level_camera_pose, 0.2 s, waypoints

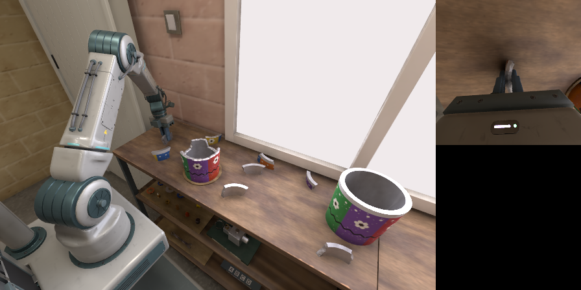R -272 557 811, 10 99 -10, 90 -13 -42, 12. Camera 579, -1 60 80, 100 2 0
R432639453510599490590487458012

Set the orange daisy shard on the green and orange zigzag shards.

R432639453510599490590487458000
